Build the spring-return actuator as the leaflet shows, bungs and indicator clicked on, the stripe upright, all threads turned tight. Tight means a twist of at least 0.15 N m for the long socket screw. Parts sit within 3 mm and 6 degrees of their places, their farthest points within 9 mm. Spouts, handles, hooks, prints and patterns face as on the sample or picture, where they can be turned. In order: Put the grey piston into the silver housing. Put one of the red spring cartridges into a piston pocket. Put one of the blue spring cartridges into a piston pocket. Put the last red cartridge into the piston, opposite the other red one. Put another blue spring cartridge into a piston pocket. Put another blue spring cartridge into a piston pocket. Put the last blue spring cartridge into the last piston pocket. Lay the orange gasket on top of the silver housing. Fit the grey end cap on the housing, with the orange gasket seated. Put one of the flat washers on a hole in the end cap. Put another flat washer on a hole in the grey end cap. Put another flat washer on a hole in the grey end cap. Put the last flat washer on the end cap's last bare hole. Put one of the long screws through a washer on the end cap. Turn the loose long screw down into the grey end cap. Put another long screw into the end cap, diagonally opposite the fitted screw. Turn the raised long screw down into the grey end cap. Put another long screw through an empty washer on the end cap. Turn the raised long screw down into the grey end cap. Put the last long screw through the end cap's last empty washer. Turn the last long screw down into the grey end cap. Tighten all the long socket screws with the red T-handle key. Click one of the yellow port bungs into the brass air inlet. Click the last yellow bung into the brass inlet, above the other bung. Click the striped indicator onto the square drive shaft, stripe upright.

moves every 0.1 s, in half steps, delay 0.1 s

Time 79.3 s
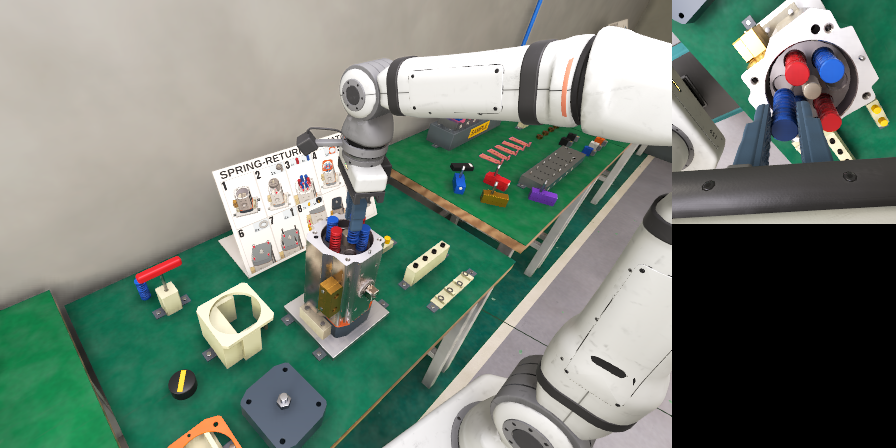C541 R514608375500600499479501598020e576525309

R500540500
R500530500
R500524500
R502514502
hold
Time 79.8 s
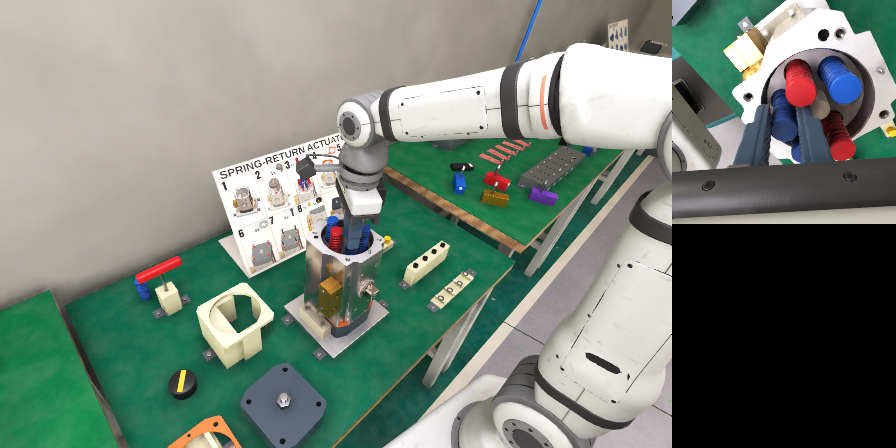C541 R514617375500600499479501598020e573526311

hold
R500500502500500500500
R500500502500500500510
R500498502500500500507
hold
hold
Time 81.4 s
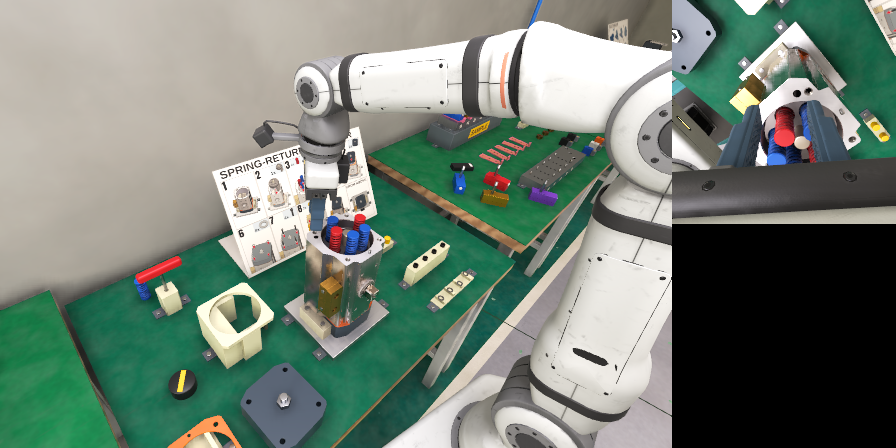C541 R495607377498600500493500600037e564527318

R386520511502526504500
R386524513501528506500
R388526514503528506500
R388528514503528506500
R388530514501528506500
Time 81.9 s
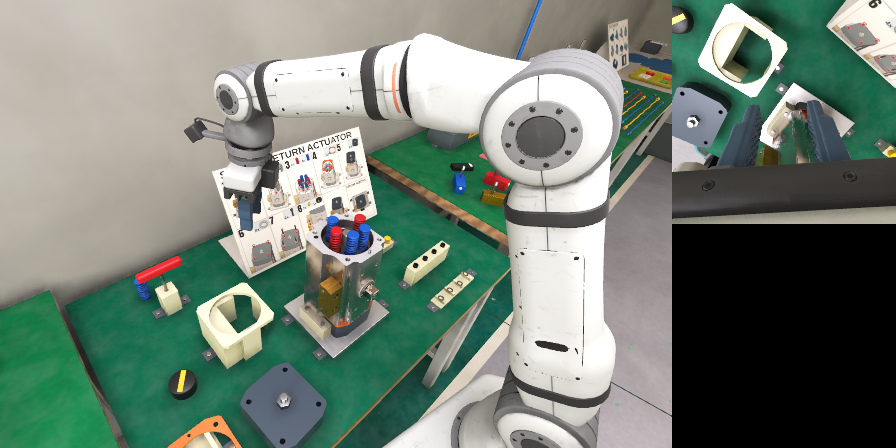C541 R466612380495600503517498599037e545534328

R388534514501530506500
R390534514501530506500
R392540512503530506500
R394544512503528506500
R396550513503528506500
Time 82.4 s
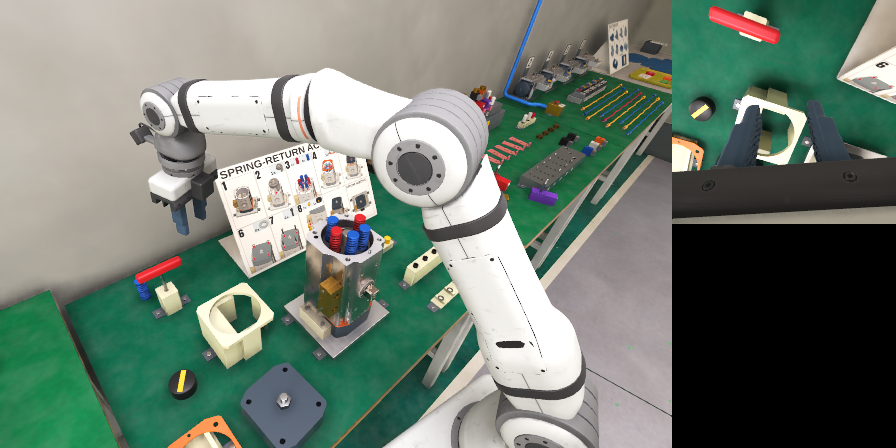C541 R438621384492599506542498591037e523548336

R400556513501528506500
R406566512502526504500
R412572512502526504500
R422582509502524504500
R437590509503522506500
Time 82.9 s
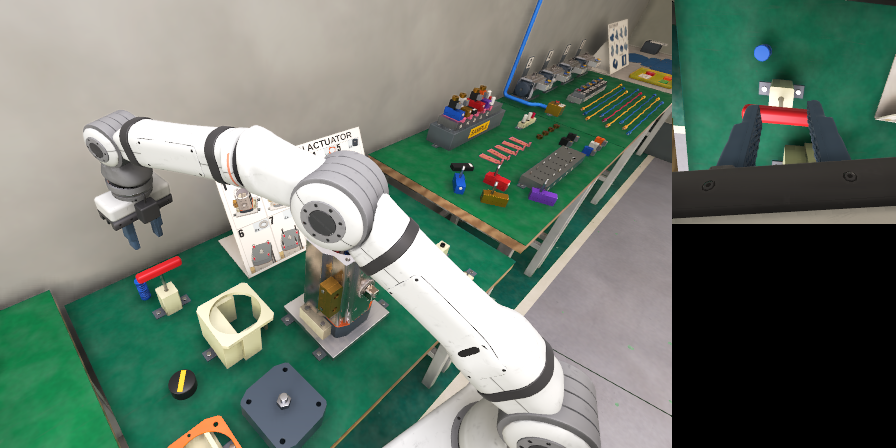C541 R415634387490599509560499580037e503572341

R457588507504518504500
R473578503502516504500
R486558502
R496538502500506502500
R500516500
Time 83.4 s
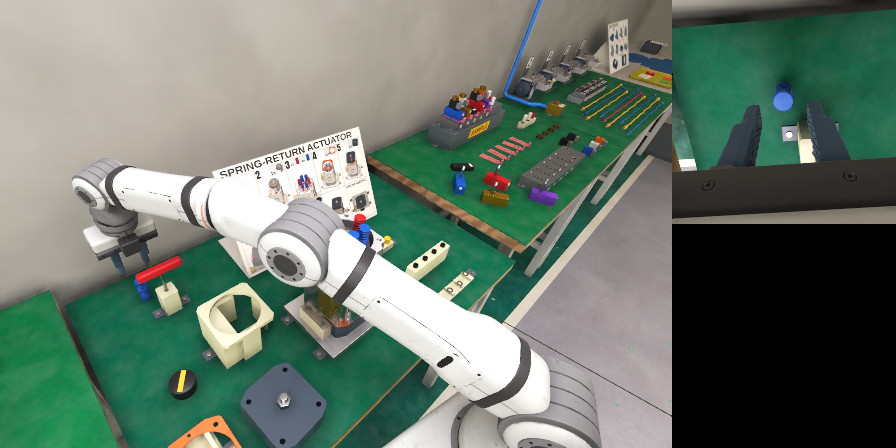C541 R403656388489599512573500568037e494590343

hold
R500500500
hold
R500502500
R500510500
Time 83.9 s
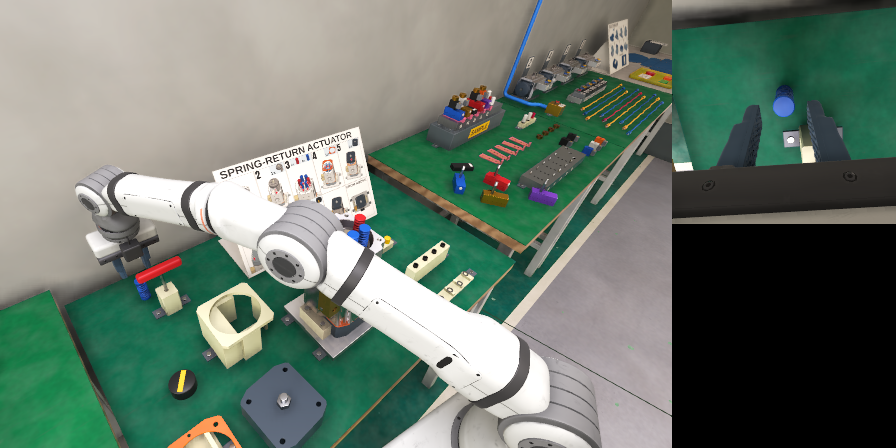C541 R402658388489599513574500567037e493590343

R500524500
R500540500
R500546500
R500540500
R500530500
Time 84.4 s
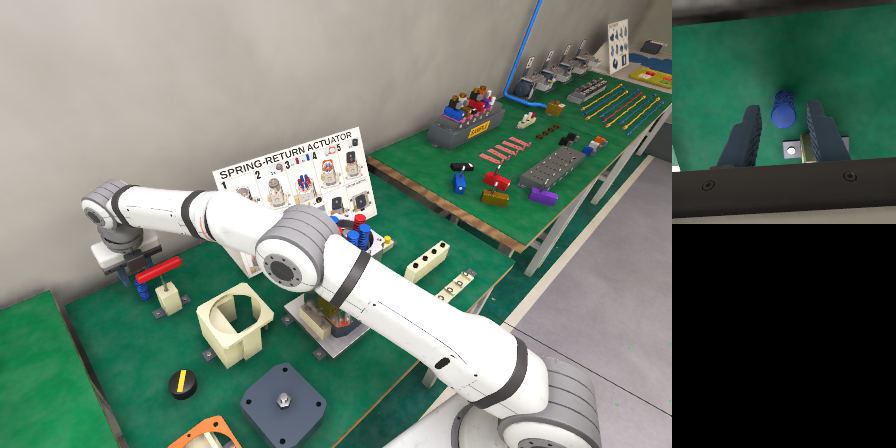C541 R402667388489599512574500567037e493592343

R500516500
hold
hold
R500498498500500500477
hold
hold
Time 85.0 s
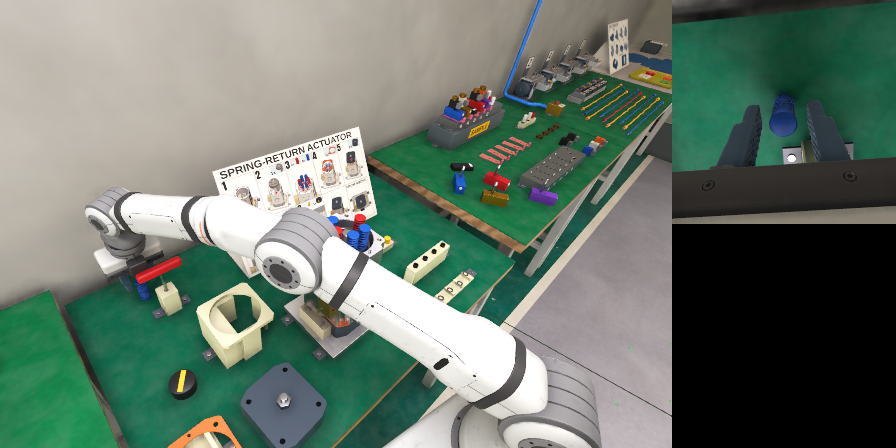C541 R402670388489599512574500567037e492594343

hold
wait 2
R500498500
R500486500502500500490
R500466500
R502436500500494500500
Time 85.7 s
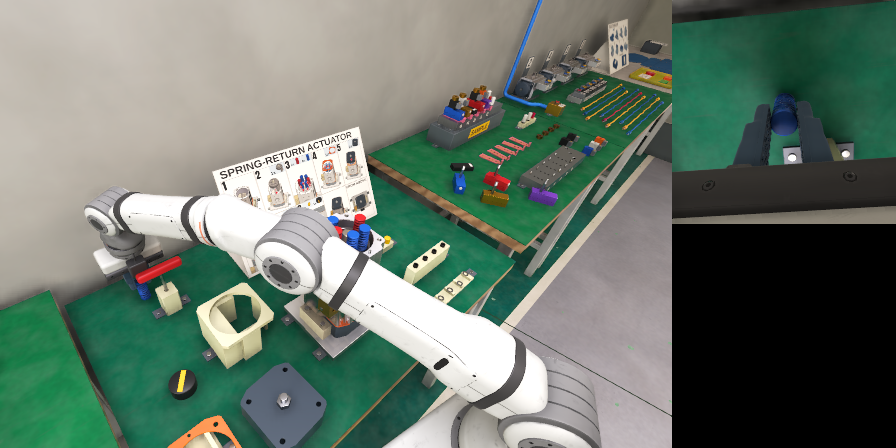C541 R402669388489599513574500567020e492593343

R506414501498488500500
R514396500500482500500
R522390498500480500500
R532388500500480500500
R542392501500480500500
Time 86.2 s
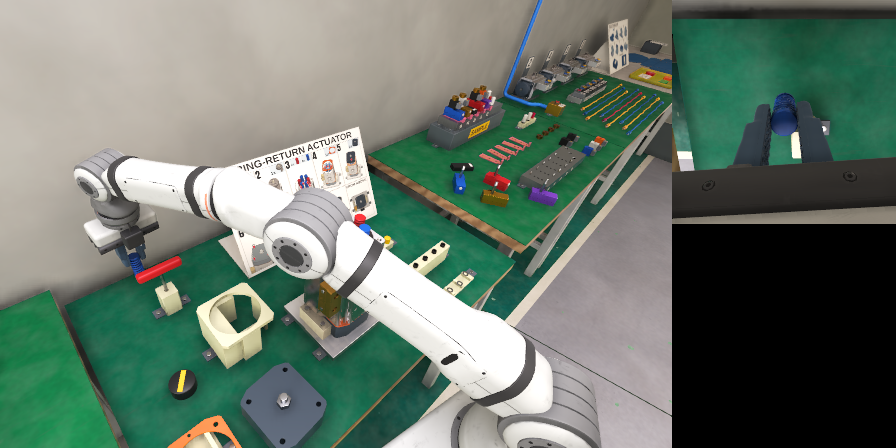C541 R405648388487598512566500575020e496583342

R554398500500478500500
R564404501500476500500
R574412502498474500500
R580418501498474498500
R588426502500474498500
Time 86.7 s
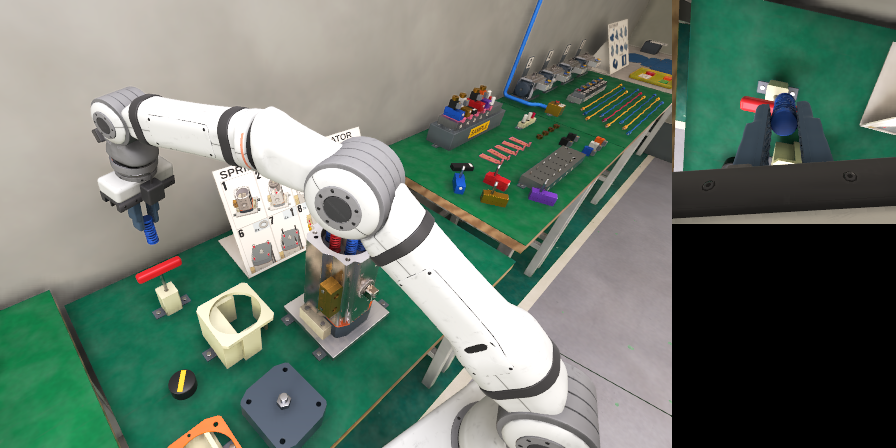C541 R419622388485598509550500587020e510562340

R595434500500474500500
R600442503500474500500
R604448502500474500500
R606456502500474498500
R608462502500476498500
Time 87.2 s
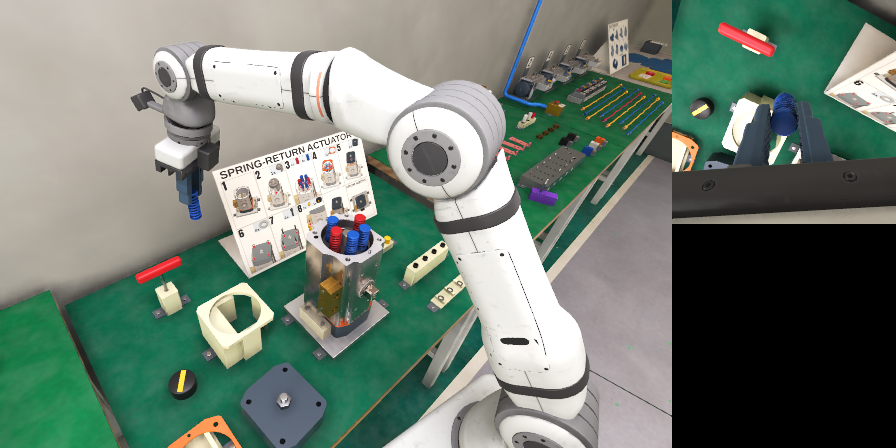C541 R443606389483598505529500596020e531543336

R608466502498476500500
R610470502498474500500
R612470502500474498500
R612472502500476498500
R612476502500478500500
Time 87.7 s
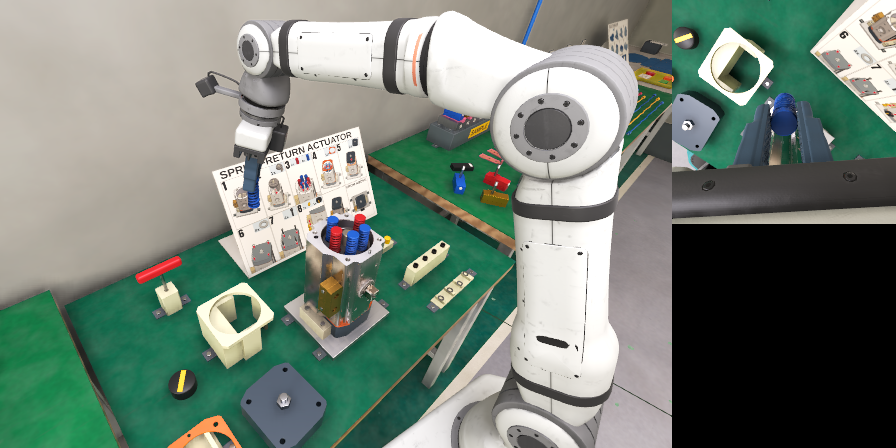C541 R471598389482598501506500600020e552532328

R614480505500478500500
R614486503500478498500
R610492502500480498500
R596506503500482498500
R578518503500486500500
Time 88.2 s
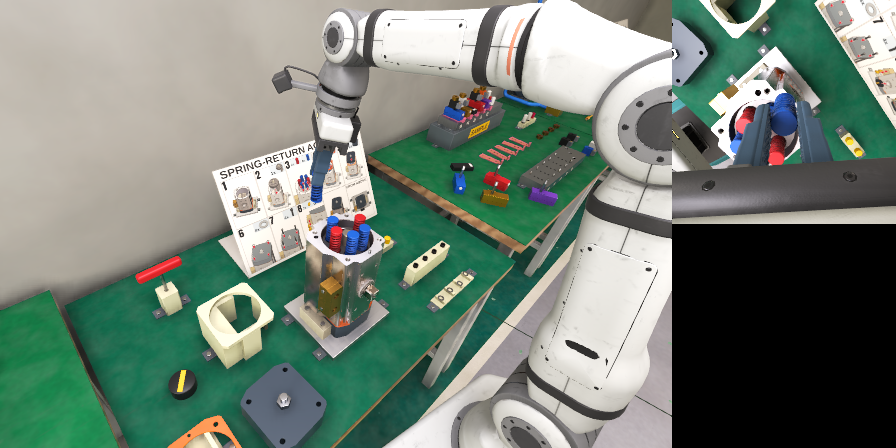C541 R497594390482598498489500599020e568527319

R548526501500490498500
R524526501
R508516501500498498500
hold
R500500500
